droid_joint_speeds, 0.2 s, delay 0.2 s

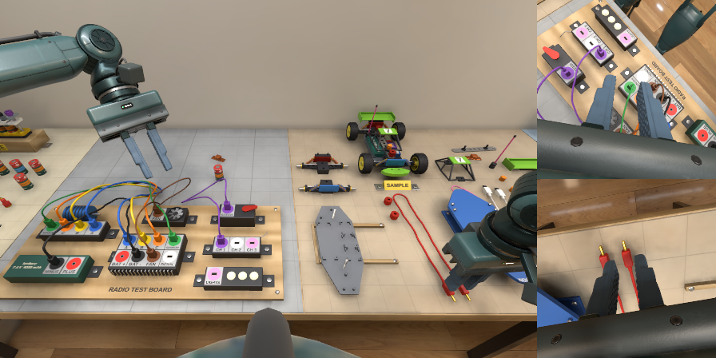R joints 95 81 -113 127 80 -76 43, 325 -336 847, -1 -1 -100, -7 100 -1, 19. L joints 100 40 -104 71 137 -100 70, 462 195 993, -50 -40 -76, -62 79 -1, 24. Torso joints 360. Base. Head 0 43. Camera 112 0 1293, 73 0 -68, 0 -100 0

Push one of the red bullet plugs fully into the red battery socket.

[-0.15, -0.06, -0.07, -0.06, -0.15, 0.17, 0.04, 0.83, 0.00, 0.00, 0.00, 0.00, 0.00, 0.00, 0.00, 0.78, 0.000, 0.000, 0.000, 0.00, 0.00, 0.00]
